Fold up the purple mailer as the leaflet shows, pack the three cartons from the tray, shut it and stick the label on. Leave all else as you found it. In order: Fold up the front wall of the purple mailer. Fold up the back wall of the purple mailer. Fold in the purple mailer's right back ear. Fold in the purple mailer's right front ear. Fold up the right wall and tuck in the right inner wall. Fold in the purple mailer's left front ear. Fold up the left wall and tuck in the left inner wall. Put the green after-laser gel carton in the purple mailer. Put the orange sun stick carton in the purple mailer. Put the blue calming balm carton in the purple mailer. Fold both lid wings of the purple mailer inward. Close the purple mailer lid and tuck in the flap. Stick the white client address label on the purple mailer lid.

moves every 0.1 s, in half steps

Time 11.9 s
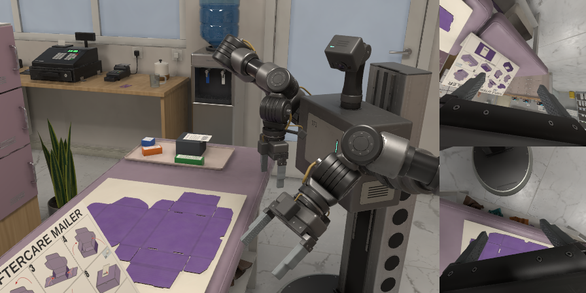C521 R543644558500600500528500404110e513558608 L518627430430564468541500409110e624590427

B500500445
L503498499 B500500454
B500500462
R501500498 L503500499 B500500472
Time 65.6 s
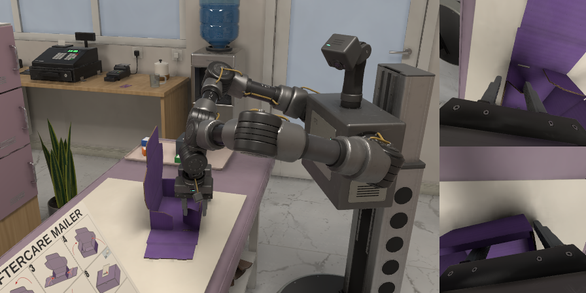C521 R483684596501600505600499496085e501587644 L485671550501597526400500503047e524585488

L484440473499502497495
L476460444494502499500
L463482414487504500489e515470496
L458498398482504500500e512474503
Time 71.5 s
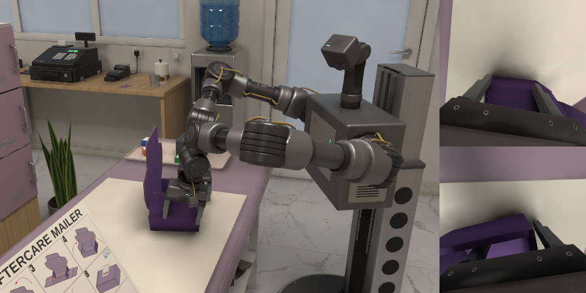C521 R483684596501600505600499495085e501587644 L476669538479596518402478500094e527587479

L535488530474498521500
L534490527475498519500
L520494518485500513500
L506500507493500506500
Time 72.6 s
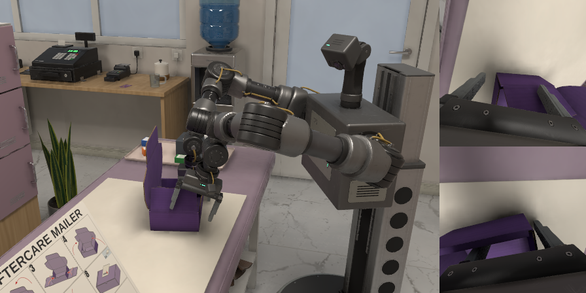C521 R483684596501600505600499495085e501587644 L482667542467594504406467502110e526580487

hold
hold
L485494522496500509490
L474488545494500517485
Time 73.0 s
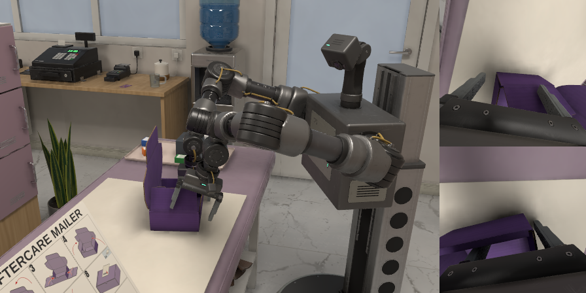C521 R483684596501600506600499495085e501587644 L482667543465594504406465502109e526580489

L474492565495500511500
L479504568496500498495
L487518560498500481500e481508568
L493526552499502469496e483514565
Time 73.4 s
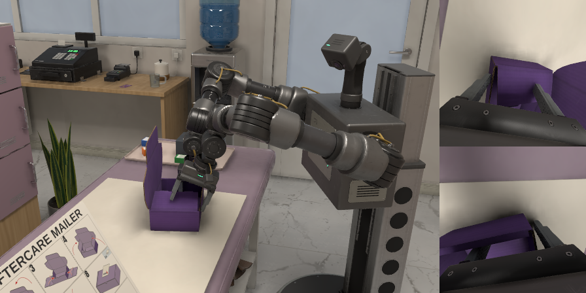C521 R483684596501600506600499495086e501587644 L478666555465594500406465503090e522579502

L498526541498502462500
L500528533499500460500
L499534517497500461500
L497544501493500463500
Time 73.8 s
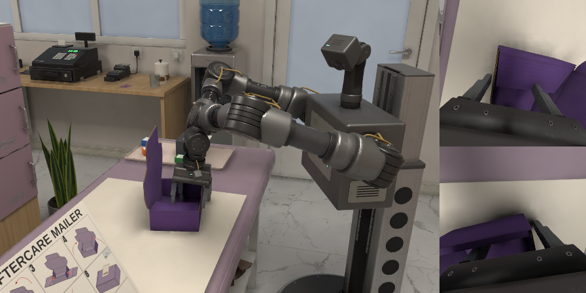C521 R483684596501600505600499495086e501587644 L479671561489599499401489503086e519584514

L497552483491500476500
L497550470492500489500
L496540458492500498500
L495526455
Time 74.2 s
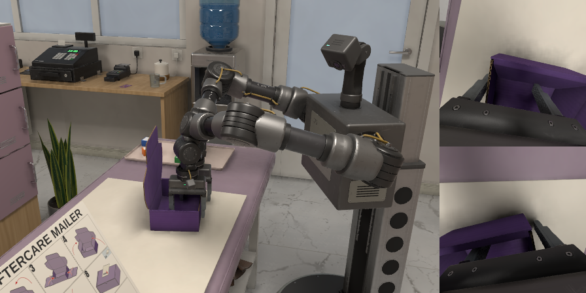C521 R483684596501600505600499495085e501587644 L479679557500600494400500504086e517589518

R498522508 L495512460498498499500
R499522511 L496504467
R498524514 L497502465
R499522517 L496504458
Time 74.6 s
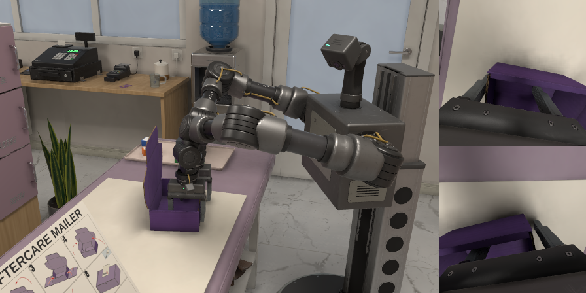C521 R483684597501600504600500496086e501587645 L478679553499600495400499506087e517589513

R500522520506504492500 L495506449
R499522521 L495510445
R499524515 L496520447
L495530454
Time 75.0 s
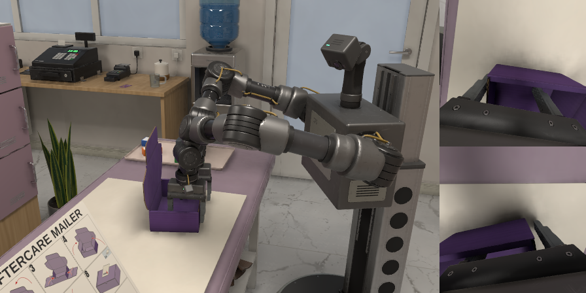C521 R482684598500600504600500497086e501587646 L478678551498600498401498510087e518588508

L496540456
L496548456
L496556456e491528509
L497560459e490528515
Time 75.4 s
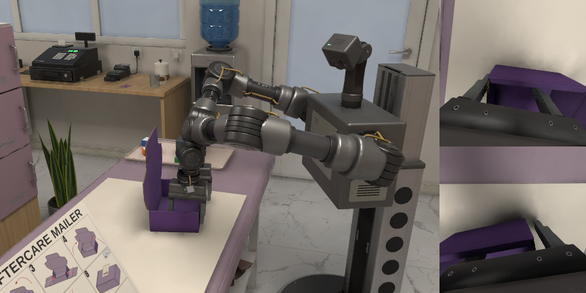C521 R483684598500600504600500497087e501587646 L478679551494600498401494511087e518589507

R499522506 L498552468
R499522502 L499524479
R502522501 L499502502
R504522502
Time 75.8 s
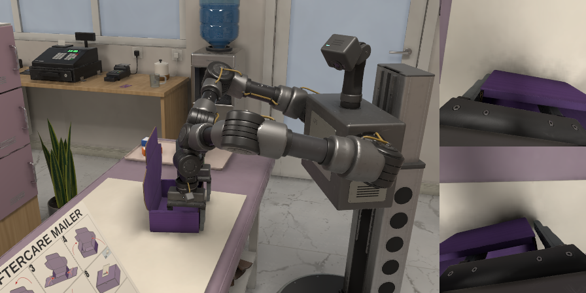C521 R482684597500600506600500495086e501587644 L478684549498600495400499505087e517592510

L497504501
L497504501
hold
hold
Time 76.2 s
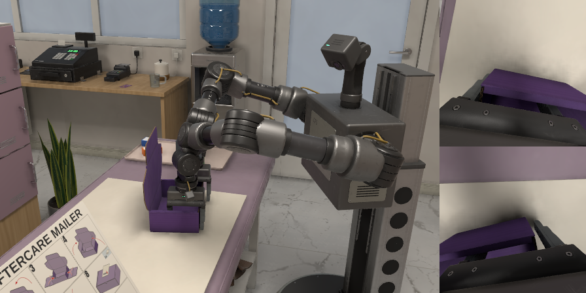C521 R482684597500600506600500495086e501587644 L478684549499600493400500503086e517592512

hold
hold
hold
L499496511
L500486518
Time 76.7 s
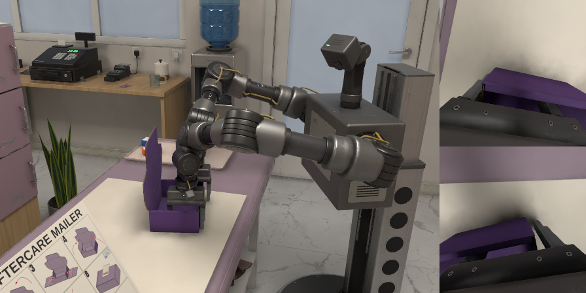C521 R482684597500600506600500495086e501587644 L478683550500600493400500503086e517591512

L500482513500498500500
L499486502
R504522506 L497492488
R505522509 L497498479
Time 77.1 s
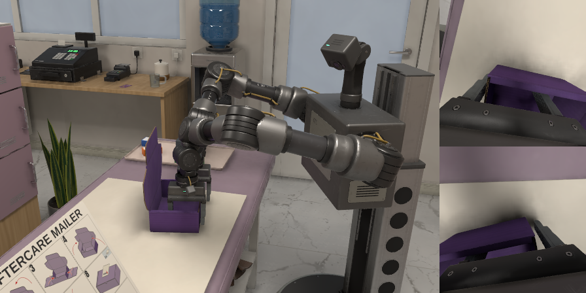C521 R482684597500600506600500495086e501587645 L478680550499600493400500502086e517589512

R504522511 L497500474
R504522515 L497500474
R503522517 L496500467
R504522520 L497500465
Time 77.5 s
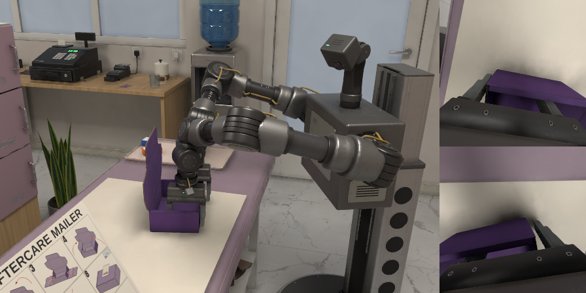C521 R482684597500600504600500496086e501587646 L479680547500600495400500505086e517589508

L497508465
L496518467
L495526469
L495534469
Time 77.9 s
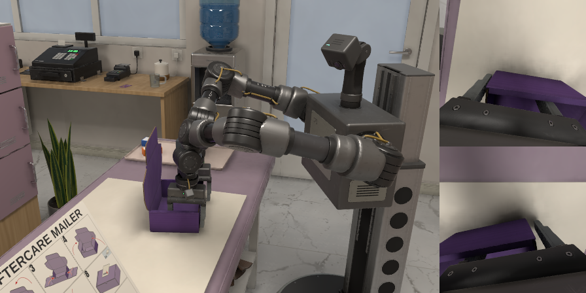C521 R482684597500600503600500498087e501587646 L478681547498600497400498508086e518589506

L496542467
R503522517 L497542470
R502522510 L498528481
R503522504 L499514493
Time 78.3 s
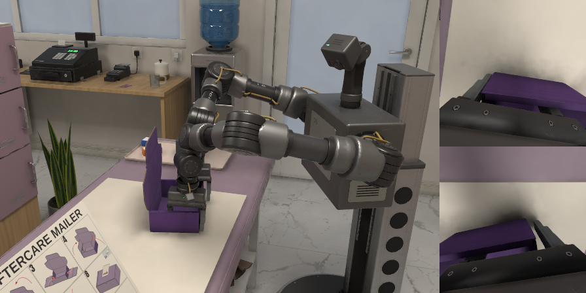C521 R482684597500600504600500497086e501587646 L478684547497600496400497507087e517591507

R504522502 L500508496
hold
hold
hold
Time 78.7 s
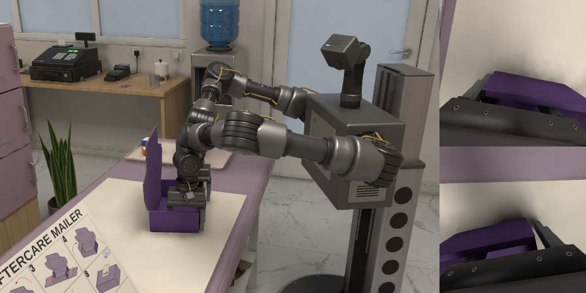C521 R482684597500600505600500495086e501587645 L478684548499600494400499504087e517592509

hold
hold
hold
R492504494503498495503e503494479 L501494507
R482480487504494497500e508480473 L508484521499496497480
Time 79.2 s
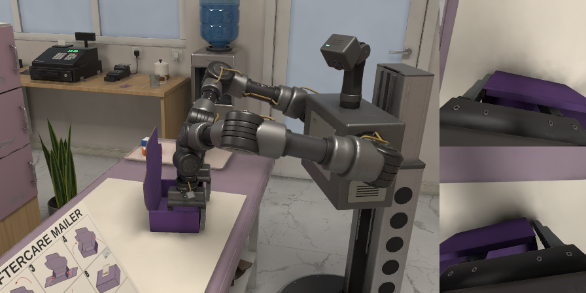C521 R481684596500600506600500496089e501587644 L479683549500600493400500503086e517592510

R483440485496494498500e514460493 L517474530503496499500
R494402495492496498504 L527470528504498500461
R504392520489490499500 L530468525504500500500
R505408545491482500505 L530472525505500498470e508476493
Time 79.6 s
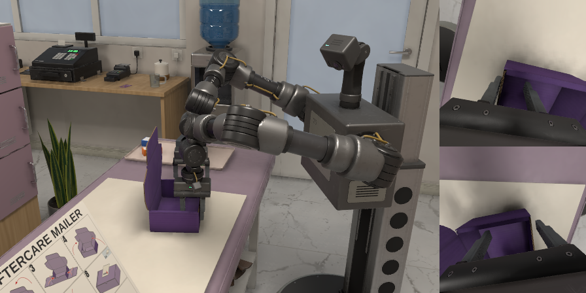C521 R480666597500600501600500502098e505577647 L484677554500600496400500502040e518588510

R505434573496472498500 L528474524507500499500
R505452591498464499505 L527476522506500501467
R507462601500458500500e534464587 L518484513504500500500
R508466608502458501500e538466587
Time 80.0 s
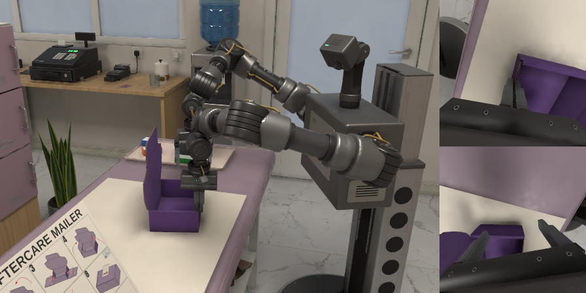C521 R481656615500600500596500527103e511568664 L488673557500600500400500502003e519584508

R509472611504458502500e542472584 L502500501
R511476616505460503500e546478586 L500500500
R515484618508462506500
R519490620509464509500 L501498498
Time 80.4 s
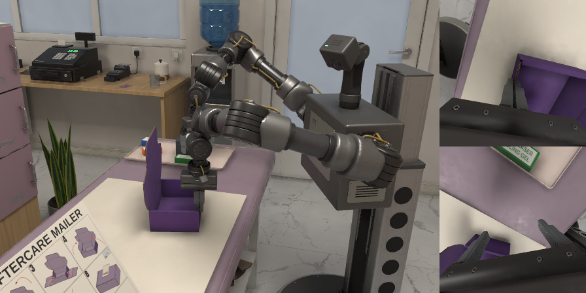C521 R484652638496600503586502552103e520563681 L488673557500600500400500502003e519584508

R519498622511466510500 L504500491500496500500
R520502620513468510494 L509500482500492500500
R520506620515468511500e556506582 L515500469500488500500
R521508619514470513490e562512585 L518500458502484501500
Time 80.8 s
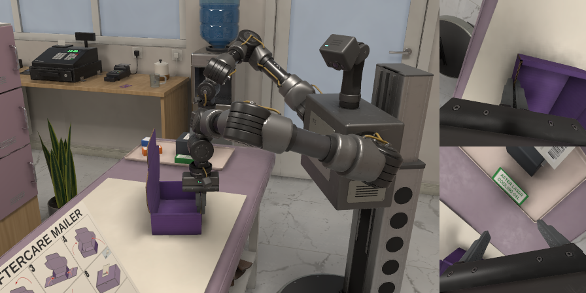C521 R488653662488599509572503570094e530564699 L490673553501600500400501496003e520584504

R521508619514470513500 L522500453502482501500
R521508619513470515496 L521500455500482500500e515490454
R521510619513470515500 L519500456498482499500e515488459
R521510619513472515496 L519498456500482500500e515492459
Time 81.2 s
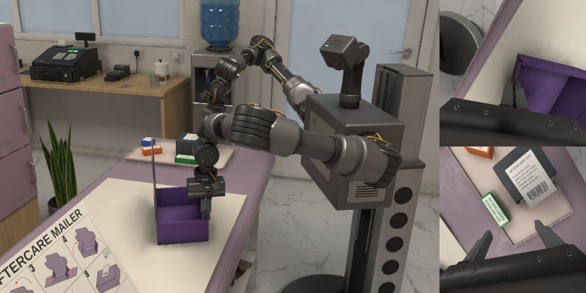C521 R492655685475596513555503583085e545572718 L494673544500600500401500484003e522583495

R519508618515472514500 L520500454500482500500
R518508611514474513500 L520500454500482500500
R512506572509482509500 L515500463500486500500
L509500476500490500518
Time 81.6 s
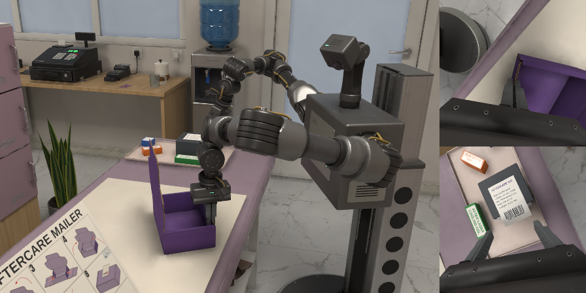C521 R495656703466593515542501591085e561588733 L497673536500600500404500473003e525583486

L505500485500494500500
R499498497
hold
hold
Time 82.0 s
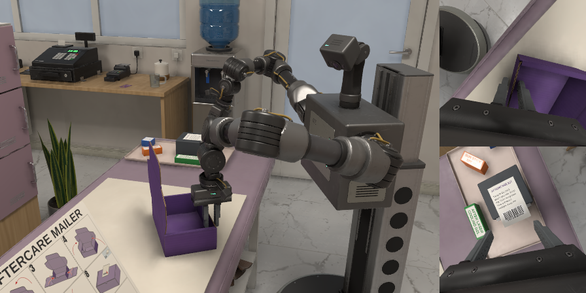C521 R495656703466593516542500591085e561588733 L498673535500600500404500471021e526583484

hold
hold
hold
L500492500500500500503
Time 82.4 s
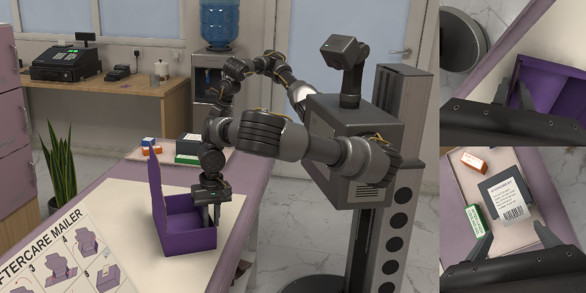C521 R495656703466593516542500591085e561588733 L498673535500600500404500471021e526583484

L500454500e515460505
L500420500e531426510
L502430501e527436508
L502466501
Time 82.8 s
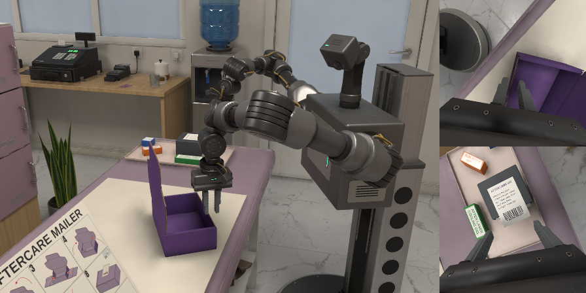C521 R495656703466593516542500591085e561588733 L498661535500600500404500471024e530573486

hold
hold
hold
hold
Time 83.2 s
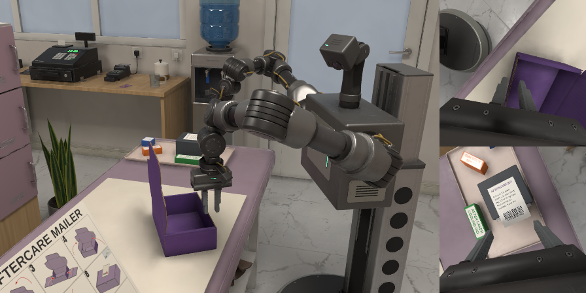C521 R495656703466593516542500591085e561588733 L498661535500600500404500471024e530573486

hold
R500500500
hold
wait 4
R503498499e504490497 L503498499
